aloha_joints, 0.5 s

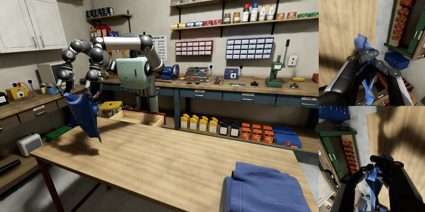R joints 130 6 -125 65 -65 28 -31, 727 -84 1188, 42 1 -91, -91 -1 -42, 0, tips 0 -4 142, 23 5 144, 0 14 147, -23 6 145. L joints 130 14 -122 68 -68 24 -36, 726 141 1192, 42 -1 -91, 91 -1 42, 0, tips 0 4 145, 23 7 143, 0 -12 150, -23 5 143. Torso joints 721. Base. Camera 1350 852 1463, -84 -40 -37, -41 91 -5
[2.271, 0.244, -2.137, 1.184, -1.190, 0.425, -0.628, 0.00, 0.000, 0.004, 0.145, 0.023, 0.007, 0.143, 0.000, -0.012, 0.150, -0.023, 0.005, 0.143, 2.273, 0.107, -2.180, 1.127, -1.139, 0.482, -0.533, 0.00, 0.000, -0.004, 0.142, 0.023, 0.005, 0.144, 0.000, 0.014, 0.147, -0.023, 0.006, 0.145, 0.721, 0.000, 0.000, 0.000]

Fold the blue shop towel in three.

[2.260, 0.270, -2.163, 1.234, -1.142, 0.401, -0.598, 0.00, 0.000, -0.009, 0.137, 0.023, 0.006, 0.143, 0.000, 0.006, 0.142, -0.023, 0.006, 0.143, 2.264, 0.130, -2.210, 1.180, -1.085, 0.458, -0.496, 0.00, 0.000, 0.004, 0.138, 0.023, 0.003, 0.143, 0.000, 0.003, 0.144, -0.023, 0.004, 0.143, 0.720, 0.000, 0.000, 0.000]
